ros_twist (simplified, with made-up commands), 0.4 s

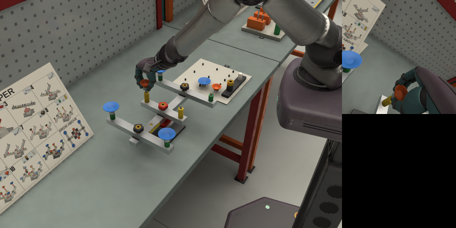R 601 44 175, 10 -3 -99, 92 -38 10, 11, tips 16 34 123, 24 60 124, 6 60 125, -10 43 56, -22 42 51. Base. Camera 165 952 909, 27 -71 -65, -94 -35 0

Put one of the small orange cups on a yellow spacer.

twist: {linear: {x: -0.002, y: -0.006, z: -0.019}, angular: {x: -0.01, y: 0.10, z: 0.00}}
gripper: {position: 0.000}
thumb: {thumb_x: 0.000, thumb_y: 0.000, thumb_z: 0.000}
index: {index_x: 0.000, index_y: 0.000, index_z: 0.000}
middle: {middle_x: 0.000, middle_y: 0.000, middle_z: 0.000}
ring: {ring_x: 0.000, ring_y: 0.000, ring_z: 0.000}
little: {little_x: 0.000, little_y: 0.000, little_z: 0.000}
cmd_vel: {linear: {x: 0.000, y: 0.000}, angular: {z: 0.000}}
